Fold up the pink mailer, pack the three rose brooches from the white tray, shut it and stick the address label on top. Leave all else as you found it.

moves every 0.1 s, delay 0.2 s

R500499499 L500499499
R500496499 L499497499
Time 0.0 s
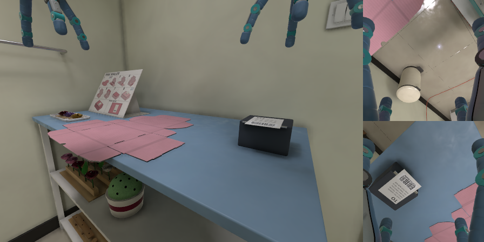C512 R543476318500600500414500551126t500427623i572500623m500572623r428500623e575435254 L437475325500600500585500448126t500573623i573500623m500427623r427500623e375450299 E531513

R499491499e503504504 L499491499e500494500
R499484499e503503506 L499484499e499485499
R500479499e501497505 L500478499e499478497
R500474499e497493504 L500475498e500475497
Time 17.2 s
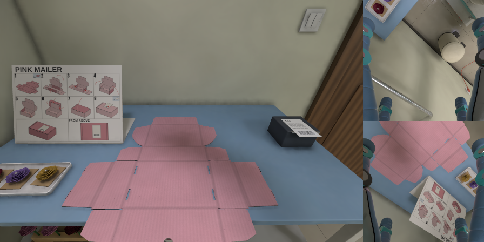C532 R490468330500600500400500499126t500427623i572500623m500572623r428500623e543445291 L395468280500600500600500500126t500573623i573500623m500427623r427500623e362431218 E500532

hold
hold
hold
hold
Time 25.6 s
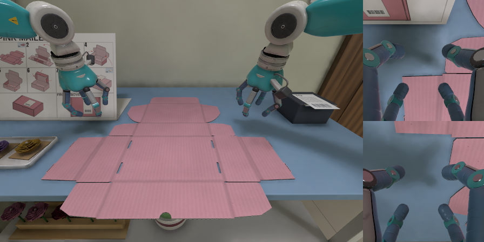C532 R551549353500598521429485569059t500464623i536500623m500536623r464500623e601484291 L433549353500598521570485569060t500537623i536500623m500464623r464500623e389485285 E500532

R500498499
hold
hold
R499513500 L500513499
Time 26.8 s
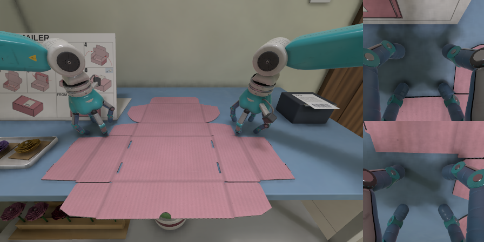C532 R549565354499598521429485569059t500464623i536500623m500536623r464500623e596493291 L434565353500598521570485569060t500536623i536500623m500464623r464500623e392493285 E500532

Rt500500501 L499507499
hold
Ri501500501
R500505499t500499501 L500506498
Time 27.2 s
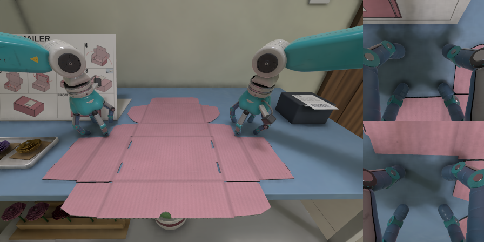C532 R549566354499598521429485569059t500464623i536500623m500536623r464500623e595494291 L434565353500598521570485569059t500536623i536500623m500464623r464500622e393494285 E500532

R495503497i502500501 L503503494
R492500495 L507500489
R498500495 L512500491r496500502
R511500497t500498501i503500501 L517500495m500498501
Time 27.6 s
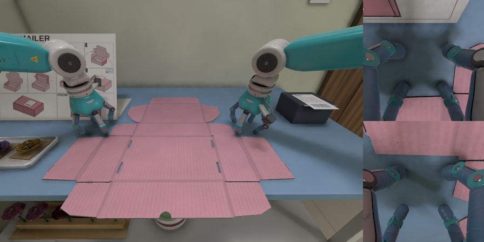C532 R548565353500598520429486569058t500464623i535500623m500536623r464500623e595494291 L434565351500598520570485570058t500536623i536500623m500465623r466500622e392493285 E500532

R521500499 L523500497
R525500499 L525500498r494500501
R524501499 L523500498
R520500500500499499500t500499500 L519500498r494500501
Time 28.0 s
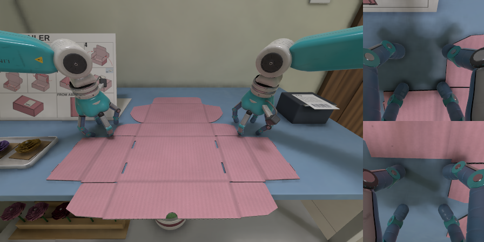C532 R551565353499598521429485569059t500464624i537500624m500536623r464500623e598493290 L441565350500598520570485569060t500537623i536500623m500464623r466500623e395494286 E500532

R513495500e507493499 L512495499500499500500r494500501
R504488500500500500500t500505500i496500500m500496500r504500500 L505488500
R492480494501500501500t500506499i494500499m500495500r505500500 L508478500498500500500r496500500
R482476483501500502500t500506499i494500499m500495500r505500500 L516473497496500500500m500501500r501500499
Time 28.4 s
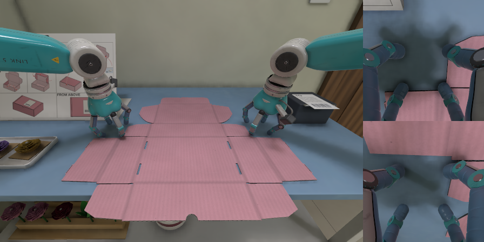C532 R559565353500598520428486568060t500463624i538500624m500536623r464500623e603492288 L448565349500598520570486570060t500537623i536500623m500463624r463500624e399494288 E500532

R475478468501500502500t500507498i491500498m500492498r508500498 L532480488494500500500r503500499
R469482457501500503500t500516495i479500493m500479493r521500493 L546492479492500500500
R467488449501500503500t500504499i495500499m500494499r506500499 L552499475492500500500
R467492446501500503500t500495502i504500502m500505502r495500502 L553501476492500500500r502500500
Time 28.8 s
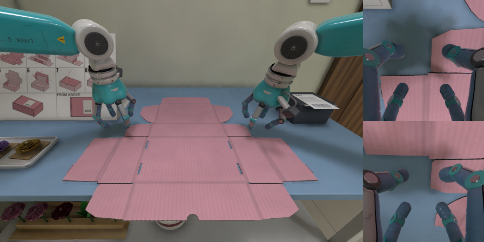C532 R553556346498598522429483568048t500470623i531500623m500531623r469500623e607488287 L455556347500599515570489571060t500536623i536500623m500463624r461500624e403491291 E500532

R468496445502499503500t500491503 L549504478493500500500r501500500
R468497445504499503500i507500502e497509499 L544507482494500500500
R468500444506499502500 L532511489
R468502444508499502500 L520512496
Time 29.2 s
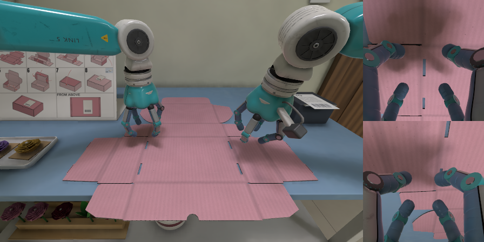C532 R539553324493597524429478567042t500471623i528500623m500527623r473500623e609490285 L477557337500600503570498571060t500536623i536500623m500464624r463500623e419493294 E500532

R468505444511499501500 L509508499
R468508446513499501500
R471517455515500501500
R476526465515500500500e463537493
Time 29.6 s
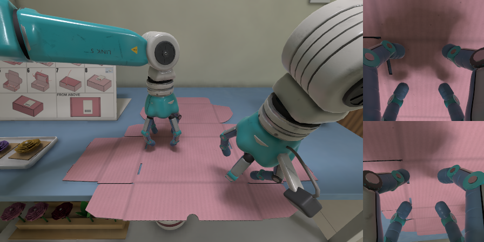C532 R525554300490593536429468563047t500470623i530500623m500530623r470500623e603498285 L487562335500600500570500571060t500536623i536500623m500464624r463500623e429495294 E500532

R486527480512500500500e476526492
R495522493507500500500
R500512499
R500504500
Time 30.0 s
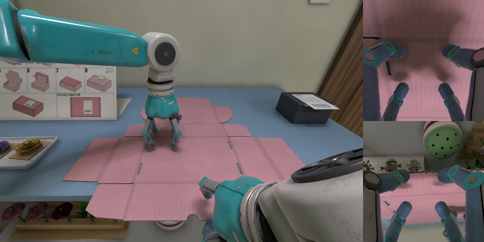C532 R515564286489584554429456555047t500470623i531500623m500530623r470500623e588513283 L487562335500600500570500571060t500536623i536500623m500464624r463500623e429495294 E500532

hold
hold
hold
hold
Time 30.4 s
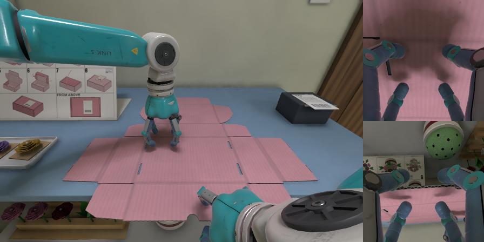C532 R515567285489583555429455554047t500470623i531500623m500530623r470500623e588515282 L487562335500600500570500571060t500536623i536500623m500464624r463500623e429495294 E500532

hold
R500499500
hold
hold
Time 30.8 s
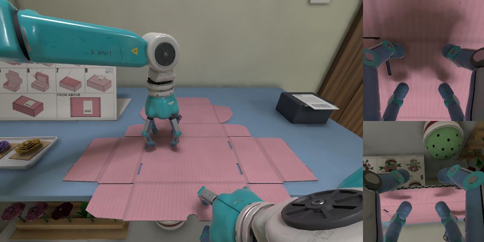C532 R515567286489583555429455554047t500470623i531500623m500530623r470500623e588515282 L487562335500600500570500571060t500536623i536500623m500464624r463500623e429495294 E500532

hold
R498501504 L499505499
R495504509500501500500 L498510498
R495503514 L498513498500501500500
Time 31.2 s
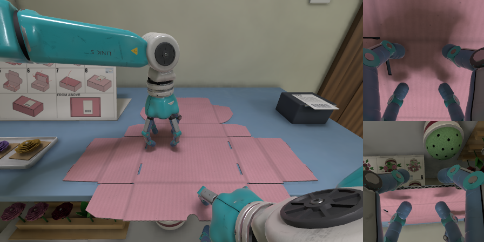C532 R515568286489583555429455554047t500470623i531500623m500530623r470500623e588515282 L487562335500600500570500571060t500536623i536500623m500464624r463500623e429495294 E500532

R498499517 L498511498
R501492513 L499508499
R501485508t500499500i502500500m500502500r498500500
R499480505499500500500t500499500
